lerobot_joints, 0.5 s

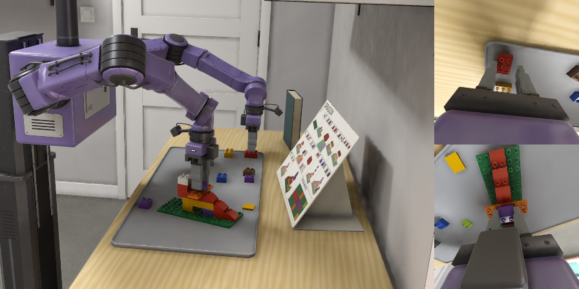R joints 116 24 52 108 -53 -70 106, 446 -75 99, 0 0 -100, -28 -96 0, 31. L joints 101 60 56 78 78 80 -8, 544 439 51, -1 0 -100, 2 -100 0, 42. Torso joints 703. Base. Camera 688 -1427 655, -14 94 -31, 99 15 3
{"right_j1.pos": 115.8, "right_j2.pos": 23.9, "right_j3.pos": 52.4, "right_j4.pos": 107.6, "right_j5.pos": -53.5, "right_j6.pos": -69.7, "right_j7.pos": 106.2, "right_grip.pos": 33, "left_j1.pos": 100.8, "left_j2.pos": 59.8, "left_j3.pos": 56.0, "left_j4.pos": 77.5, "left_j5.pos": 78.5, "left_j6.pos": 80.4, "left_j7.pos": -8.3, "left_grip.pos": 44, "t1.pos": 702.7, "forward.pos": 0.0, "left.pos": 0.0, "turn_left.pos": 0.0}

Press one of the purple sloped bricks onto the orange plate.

{"right_j1.pos": 114.2, "right_j2.pos": 23.0, "right_j3.pos": 51.6, "right_j4.pos": 106.6, "right_j5.pos": -55.1, "right_j6.pos": -68.1, "right_j7.pos": 105.9, "right_grip.pos": 0, "left_j1.pos": 100.6, "left_j2.pos": 59.6, "left_j3.pos": 56.0, "left_j4.pos": 77.1, "left_j5.pos": 78.6, "left_j6.pos": 80.4, "left_j7.pos": -8.4, "left_grip.pos": 44, "t1.pos": 702.6, "forward.pos": 0.0, "left.pos": 0.0, "turn_left.pos": 0.0}
